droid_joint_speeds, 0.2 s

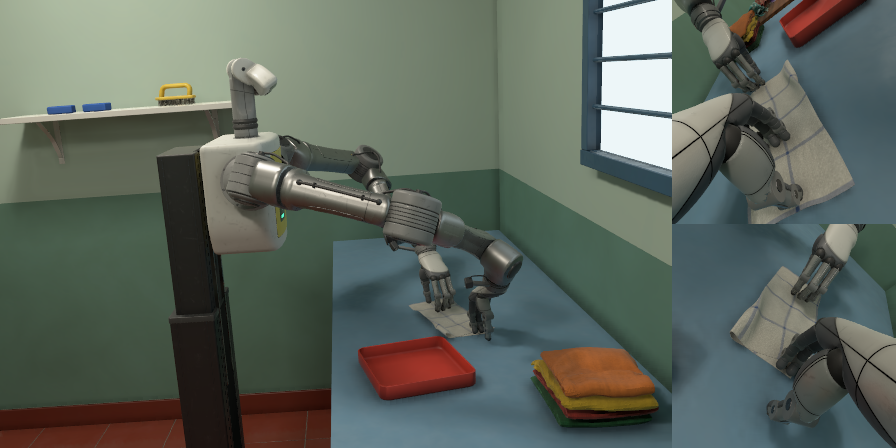R joints 70 44 -87 86 112 -46 -60, 624 -120 818, 1 -7 -100, -18 98 -7, 42, tips 14 22 134, 25 80 135, 6 80 135, -11 81 131. L joints 62 57 -99 115 46 -22 22, 534 119 816, 1 -2 -100, -35 94 -2, 59, tips 12 -13 133, 25 -88 135, 6 -89 135, -11 -89 131. Torso joints 765. Base. Camera 298 -1704 1482, -2 98 -22, 100 0 -7

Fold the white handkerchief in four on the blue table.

[-0.01, -0.06, 0.05, -0.12, 0.03, -0.06, -0.06, 0.60, 0.000, 0.000, 0.000, 0.000, 0.000, 0.000, 0.000, 0.000, 0.000, 0.000, 0.000, 0.000, 0.00, 0.00, 0.00, 0.01, 0.00, 0.00, 0.00, 0.43, 0.000, 0.000, 0.000, 0.000, 0.000, 0.000, 0.000, 0.000, 0.000, 0.000, 0.000, 0.000, 0.000, 0.000, 0.000, 0.00]
